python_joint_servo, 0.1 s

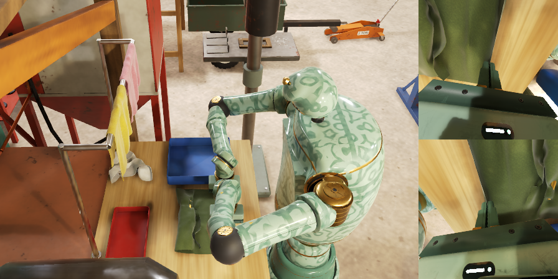R joints 78 20 -93 117 105 -109 42, 342 -31 31, -1 1 -100, 100 0 -1, 2. L joints 98 29 -115 126 100 -82 32, 339 101 30, -1 -1 -100, -100 0 1, 2. Torso joints 330. Base. Camera 403 972 1235, -1 -75 -66, -100 1 0
right.servo_j([1.365, 0.350, -1.618, 2.039, 1.834, -1.900, 0.739])
right.gripper.move(0.002)
left.servo_j([1.718, 0.513, -2.002, 2.191, 1.750, -1.439, 0.558])
left.gripper.move(0.002)
torso.move(0.330)
base.move(0.000, 0.000, 0.000)

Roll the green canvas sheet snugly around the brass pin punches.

right.servo_j([1.413, 0.349, -1.604, 2.038, 1.897, -1.911, 0.741])
right.gripper.move(0.000)
left.servo_j([1.763, 0.518, -1.982, 2.189, 1.818, -1.454, 0.536])
left.gripper.move(0.001)
